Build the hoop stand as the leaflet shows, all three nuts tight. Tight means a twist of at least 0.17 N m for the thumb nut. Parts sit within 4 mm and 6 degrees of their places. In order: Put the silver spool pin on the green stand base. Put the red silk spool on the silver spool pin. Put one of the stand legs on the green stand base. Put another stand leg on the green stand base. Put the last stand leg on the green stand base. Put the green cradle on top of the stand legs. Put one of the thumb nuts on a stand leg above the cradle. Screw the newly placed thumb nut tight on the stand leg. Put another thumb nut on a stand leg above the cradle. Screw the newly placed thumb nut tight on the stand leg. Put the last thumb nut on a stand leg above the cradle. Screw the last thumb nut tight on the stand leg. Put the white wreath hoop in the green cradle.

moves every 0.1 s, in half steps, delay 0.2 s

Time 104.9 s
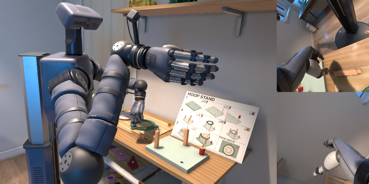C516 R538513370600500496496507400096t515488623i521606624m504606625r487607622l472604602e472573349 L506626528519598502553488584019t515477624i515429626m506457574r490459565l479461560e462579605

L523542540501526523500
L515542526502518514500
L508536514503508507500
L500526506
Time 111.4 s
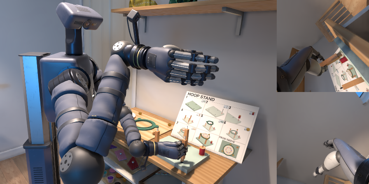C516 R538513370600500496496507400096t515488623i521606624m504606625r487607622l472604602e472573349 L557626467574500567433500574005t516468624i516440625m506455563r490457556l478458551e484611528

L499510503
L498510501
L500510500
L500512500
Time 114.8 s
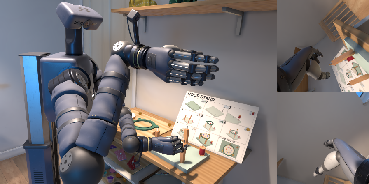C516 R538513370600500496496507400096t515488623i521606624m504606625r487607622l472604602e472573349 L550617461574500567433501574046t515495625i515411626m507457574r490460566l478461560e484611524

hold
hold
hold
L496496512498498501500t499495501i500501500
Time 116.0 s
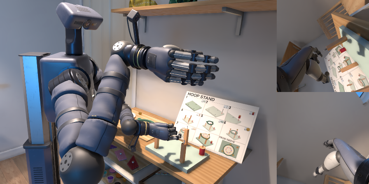C516 R538513370600500496496507400096t515488623i521606624m504606625r487607622l472604602e472573349 L546613481572517567432502573037t516489615i515417617m507457574r490460566l478461560e483612544

L480502597484496518500t500497499i500500499r500499500e464490589
L480506597485496517500i501503498r500499500e457484589
L480512597485496515500t501495499i502509495m500500498r500500498l501500498e452478592
L482516597483496516500t500499500i500502499m500499500r500501500l501500500
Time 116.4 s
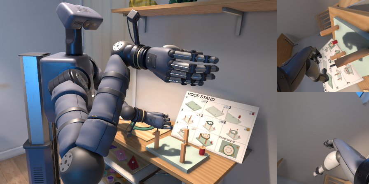C516 R538513370600500496496507400096t515488623i521606624m504606625r487607622l472604602e472573349 L541613503567534566430502571026t516481607i516423611m507457574r490460566l478461560e475611564

L482516597483496516500
L481520595485496517500m500500501r500500501
L481524595485498517500
L482530592485498515500e435428584
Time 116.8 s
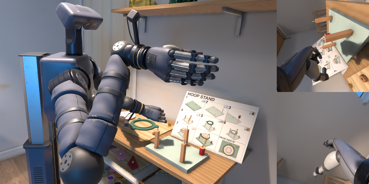C516 R538513370600500496496507400096t515488623i521606624m504606625r487607622l472604602e472573349 L537617524560550562428502569022t516479606i517428607m507456574r490460566l479461559e463605585

L482534592485496515500
L483538589485496515500
L484542585485498515500
L486548580486498514500
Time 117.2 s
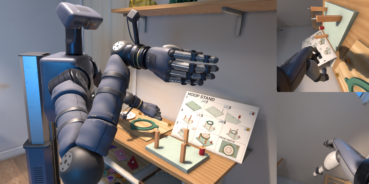C516 R538513370600500496496507400096t515488623i521606624m504606625r487607622l472604602e472573349 L532623544552564556426501567022t516479606i517427607m507457574r490460566l479461559e449590603

L490552569489498511500
L493552551492498508500
L497548534495500504500
L501536519
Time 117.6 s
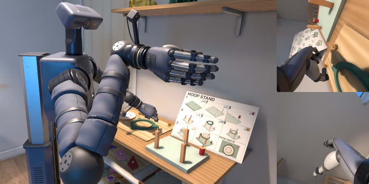C516 R538513370600500496496507400096t515488623i521606624m504606625r487607622l472604602e472573349 L529636563544575550425500566022t516479606i517427607m507457574r490460566l479461559e437575612

L501524508
L500512500
hold
hold
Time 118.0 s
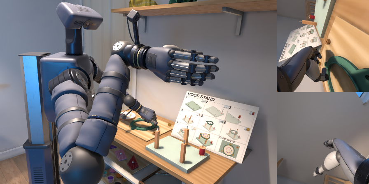C516 R538513370600500496496507400096t515488623i521606624m504606625r487607622l472604602e472573349 L528643566543576548425500566022t516479606i517427607m507457574r490460566l479461559e436576611

hold
hold
L503510503t501495500i500505501
L507522506499498503500
L507530506i501505500
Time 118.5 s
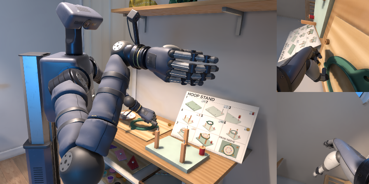C516 R538513370600500496496507400096t515488623i521606624m504606625r487607622l472604602e472573349 L529643566543576548425500566022t516479606i517427607m507457574r490460566l479461559e436576611

L505528507500500500500t501498500i501505500
L502522506i501505500
L503514503t500498500i500505500
Lt500497500i500505500
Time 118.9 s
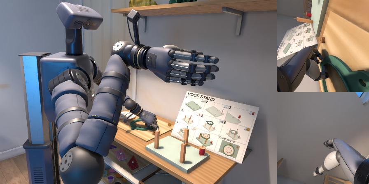C516 R538513370600500496496507400096t515488623i521606624m504606625r487607622l472604602e472573349 L530649568542577549425500566014t517474607i518434608m507457574r490460566l479461559e437579610

Lt500496500i500505500
L499504503t500501500i500501500
Lt500498498i500503498m500500499
Lt501494498i501505497m500500497r500500497l500500497
Lt501492497i502508496
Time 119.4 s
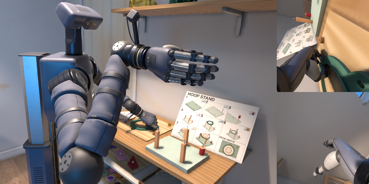C516 R538513370600500496496507400096t515488623i521606624m504606625r487607622l472604602e472573349 L530650567542577548425500566010t517473607i518438608m507457574r490460566l479461559e437581610

Li501507497m500500497r500500497
Li501509497m500500497r500500497l501500498
Lt500494498m500500497r500500497l501499498
L498498501m500500497r500500497l501499498
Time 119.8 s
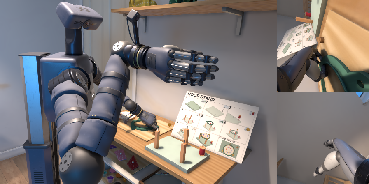C516 R538513370600500496496507400096t515488623i521606624m504606625r487607622l472604602e472573349 L530650568542577548425500566008t517471606i518438607m507457571r490460563l479460557e437581610

L499494503t501494497m500500497r500500497l500500498
L501484502t501495497i502508496m500500497l500500498
L500472500t500497498i501505498m500500497r500499497l500500498
L500466496t499498498m500499498r500499499
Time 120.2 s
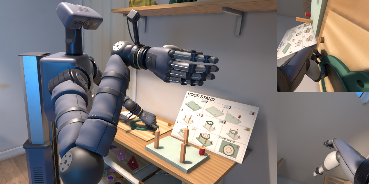C516 R538513370600500496496507400096t515488623i521606624m504606625r487607622l472604602e472573349 L530650568542577548425500566008t518470607i518438608m507456567r490460560l479460554e437580610

L501462491500502500500r499498499l500499499
L503460481500508500500m500499500l500499500
L508460466500512500500t499497498i501506497
L511460450503516501500t499496498i501507497m500500499r500499499l500500499
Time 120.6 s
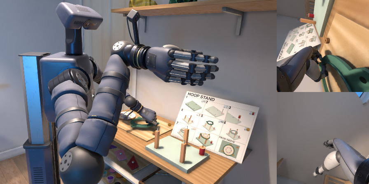C516 R538513370600500496496507400096t515488623i521606624m504606625r487607622l472604602e472573349 L530643567542577548425500566009t518471607i518438608m507456564r490459557l479459552e437577611

L512458436503522501500
L514458429500524500500t499494497i502508497r500499499
L516460428500524500500t499493496i502509496l500499500e542508491
L515464427501524502500l500499500
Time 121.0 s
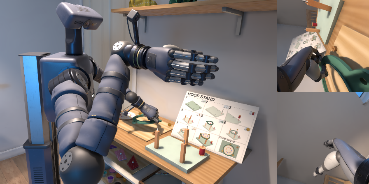C516 R538513370600500496496507400096t515488623i521606624m504606625r487607622l472604602e472573349 L533634556548576543434499575009t518471607i518438608m507455563r490458557l478459551e441577611

L517466426501526502500
L516468424501526502500
L516468424500526500500
L516470424500526500500
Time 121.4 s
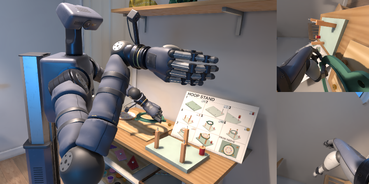C516 R538513370600500496496507400096t515488623i521606624m504606625r487607622l472604602e472573349 L537625538555577533451498587009t518470607i518438608m507456563r490457556l478458551e454580607

L516472424502526499500
L516472424502526499500
L518474423501526502500
L517476421501526502500
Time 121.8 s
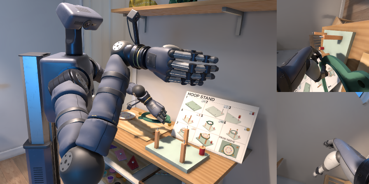C516 R538513370600500496496507400096t515488623i521606624m504606625r487607622l472604602e472573349 L540619523561576523467497595008t518470607i518438608m507456563r490457556l478458551e463583602

L517476421500526500500
L517478421500526500500
L518478423501526502500
L517482421503528501500
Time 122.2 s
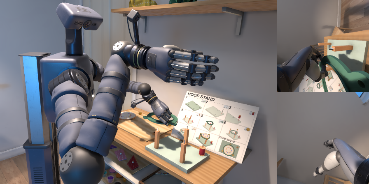C516 R538513370600500496496507400096t515488623i521606624m504606625r487607622l472604602e472573349 L544614505564576511487497599008t518470607i518438608m507456563r490457556l478458551e477584594

L517486421502528499500
L516490424500526500500
L514496431500524500500
L512504445500518500500
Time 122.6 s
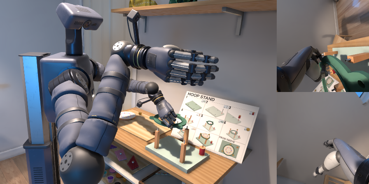C516 R538513370600500496496507400096t515488623i521606624m504606625r487607622l472604602e472573349 L549610485564577497510495599008t518470607i518438608m507456563r490457556l478458551e492581580

L508514462500512500500
L505516481500508500500
L501514493
hold
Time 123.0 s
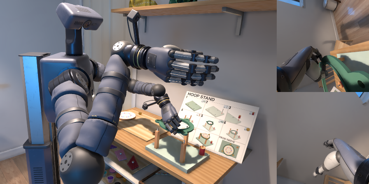C516 R538513370600500496496507400096t515488623i521606624m504606625r487607622l472604602e472573349 L551611474563577490522495597008t518470607i518438608m507456563r490457556l478458551e496581573

hold
hold
hold
hold
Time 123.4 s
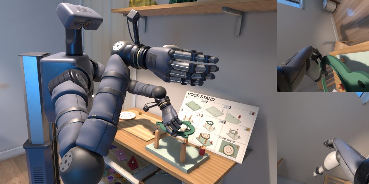C516 R538513370600500496496507400096t515488623i521606624m504606625r487607622l472604602e472573349 L551613473563577489523495597008t518470607i518438608m507456563r490457556l478458551e496582573

L499502503
L497506503500500496500e496498506
L496510502
L496510502498500496500
L498510501498498496500
L498510501
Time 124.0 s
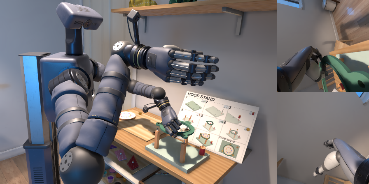C516 R538513370600500496496507400096t515488623i521606624m504606625r487607622l472604602e472573349 L551614473564576489523495597008t518470607i518438608m507456563r490457556l478458551e496582573

L500510500
L500510500
L500510500
L500512500
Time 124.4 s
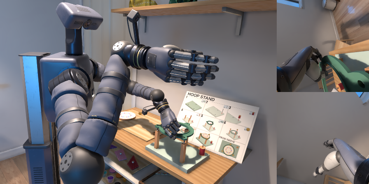C516 R538513370600500496496507400096t515488623i521606624m504606625r487607622l472604602e472573349 L551616474566575489522495597008t518470607i518438608m507456563r490457556l478458551e495584574

L498512501
L498512501
L500510500
L500510500
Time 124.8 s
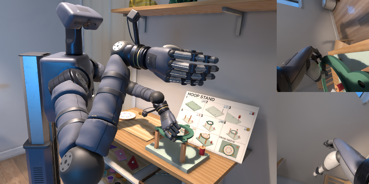C516 R538513370600500496496507400096t515488623i521606624m504606625r487607622l472604602e472573349 L551619473566575489522495597008t518470607i518438608m507456563r490457556l478458551e494585574

L500508500
L500506500
hold
hold
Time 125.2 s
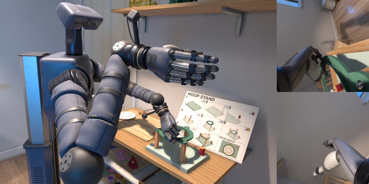C516 R538513370600500496496507400096t515488623i521606624m504606625r487607622l472604602e472573349 L551621474566575489522495597008t518470607i518438608m507456563r490457556l478458551e493586573

L498498501t499494497i501508496
L498496501t499497499i500504499
L498492501t500501500i500499500
L496488502t500502500i500498500
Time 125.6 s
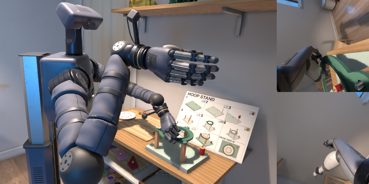C516 R538513370600500496496507400096t515488623i521606624m504606625r487607622l472604602e472573349 L551622474566575489522495597009t518470607i518438608m507456563r490457556l478458551e493586573

L490476506498500501500t500503500i500497500
L483464511499496503500t500504501i500497500
L472458527499492507500t499508500i499491499m500501504r500502502l500501501
L463454541496486512500t499506499m500501507r500501504l501502505
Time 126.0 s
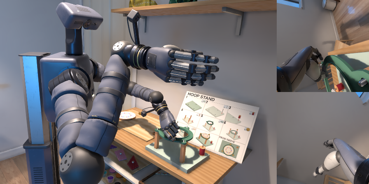C516 R538513370600500496496507400096t515488623i521606624m504606625r487607622l472604602e472573349 L549617474565575488522496597013t518473607i518435608m507456563r490457556l478458551e493585575

L459458558495482515500m500501507r500503505l500501503
L459464573494478518500t499501499m500500506r500501506l501501505
L467476586494476522500m500500504l501501504
L478484592494474522500r500499503
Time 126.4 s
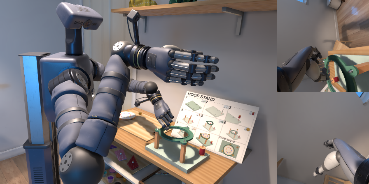C516 R538513370600500496496507400096t515488623i521606624m504606625r487607622l472604602e472573349 L540607487558581494508501600023t517480606i517426607m507457571r490460562l478460555e487581586

L488494596494474522500m500500502r500500502l500500502
L495502597494474522500r500500502l500500501
L502508599496476521500
L509512600496476521500
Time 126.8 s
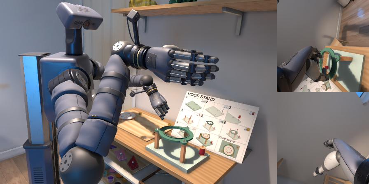C516 R538513370600500496496507400096t515488623i521606624m504606625r487607622l472604602e472573349 L536606508544590500488506599023t516480606i517426607m507457574r490460565l478461559e474576600

L516518600495476519500
L521522595495478519500
L522526595495478519500
L527528595494478518500
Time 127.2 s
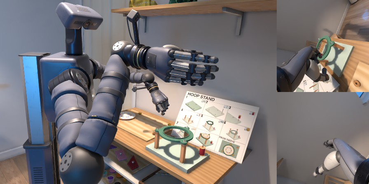C516 R538513370600500496496507400096t515488623i521606624m504606625r487607622l472604602e472573349 L537609528531595503472506596023t516480606i517426607m507457574r490460566l479461559e464572606

L532534591496480517500
L535538587496480517500
L538540586497482514500e504500498
L541542583496484512500
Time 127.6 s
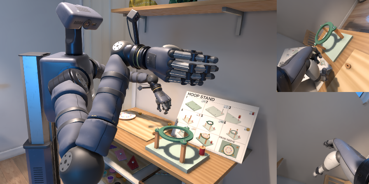C516 R538513370600500496496507400096t515488623i521606624m504606625r487607622l472604602e472573349 L543616548517598503456505590023t516480606i517426607m507457574r490460566l479461559e458570609

L546544578496484512500
L549548575498486512500
L546552568498488512500
L540552559499488509500
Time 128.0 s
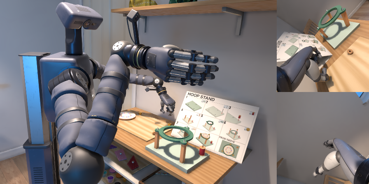C516 R538513370600500496496507400096t515488623i521606624m504606625r487607622l472604602e472573349 L552626566507600501445503583023t516480606i517426607m507457574r490460566l479461559e461572607

L529550544500490506500
L519546529
L508536514500498500500
L502524504500498500500
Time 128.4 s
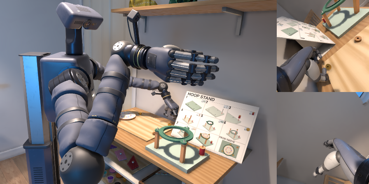C516 R538513370600500496496507400096t515488623i521606624m504606625r487607622l472604602e472573349 L560639578500600500439500579023t516480606i517426607m507457574r490460566l479461559e470578601

L498512501
hold
L500500500
hold
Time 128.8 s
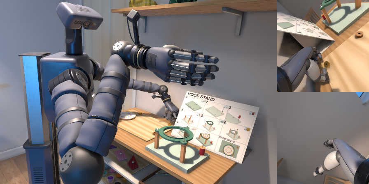C516 R538513370600500496496507400096t515488623i521606624m504606625r487607622l472604602e472573349 L560642579500600500438500578023t516480606i517426607m507457574r490460566l479461559e471579600

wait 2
L500512500500508500500t501496500i500505500
L500524500500514500500
L501530497500510500500t500495500i500505500
L500530500t500497500i500505500
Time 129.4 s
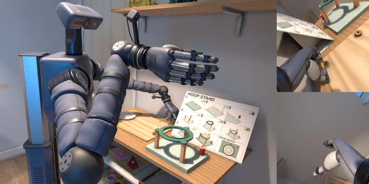C516 R538513370600500496496507400096t515488623i521606624m504606625r487607622l472604602e472573349 L560644579500600500441500581020t517478606i517429607m507457574r490460566l479461559e471580599

L500522500t500498500i500505500
L500514500t500498500i500505500
Lt501497500i501505500
Lt500497500i500502500
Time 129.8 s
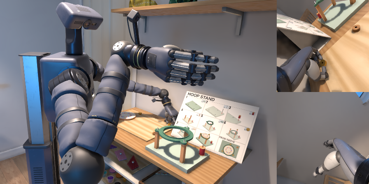C516 R538513370600500496496507400096t515488623i521606624m504606625r487607622l472604602e472573349 L561650579500600500443500582012t517474606i518436608m507457574r490460566l479461559e474583596

Lt500500499
Lt500497498i501504498m500500498r500500498l500500499
Lt500494498i501507497m500500497r500500497l501500497
Li501507497m500500497
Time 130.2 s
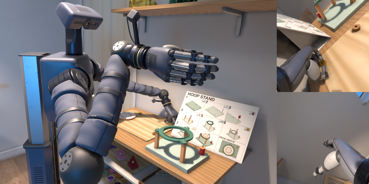C516 R538513370600500496496507400096t515488623i521606624m504606625r487607622l472604602e472573349 L561650579500600500443500582011t517473606i518437608m507457574r490460566l478461559e474583596

Lt501493498i502509497m500500497r500500497l501499497
Li502509496m500500497r500500497
Lm500500497l500500498
L500498500t500493497m500500497r500500497l500500498
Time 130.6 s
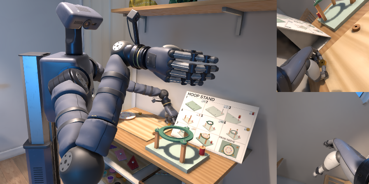C516 R538513370600500496496507400096t515488623i521606624m504606625r487607622l472604602e472573349 L560650579500600500443500582009t518472607i518437608m507457570r490460562l479460556e473583596

L499492498
L497482497m500500497r500499497l500499498e494488511
L495472493501500502500e493482514
L485464480502498506500m500500497r500499498l500499498e490480517
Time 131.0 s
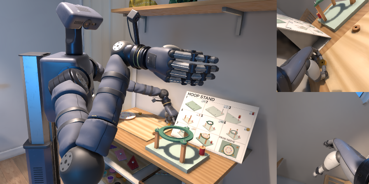C516 R538513370600500496496507400096t515488623i521606624m504606625r487607622l472604602e472573349 L560649578500600500443500582009t518471607i518437608m507457567r490460559l479460553e473583596

L476460463502498510500e486478519
L465458447504496514500
L458456435505494517500m500499499r499499499
L455456428506494519500
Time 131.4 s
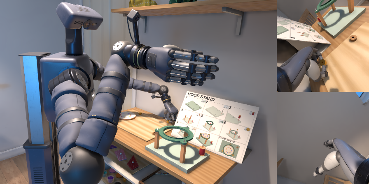C516 R538513370600500496496507400096t515488623i521606624m504606625r487607622l472604602e472573349 L556641573495600502442496582009t518471607i518437608m507457564r490459557l478459551e471578600

L455456424508492518500
L456458421511488517500
L457460418512484514500
L461460417513482510500
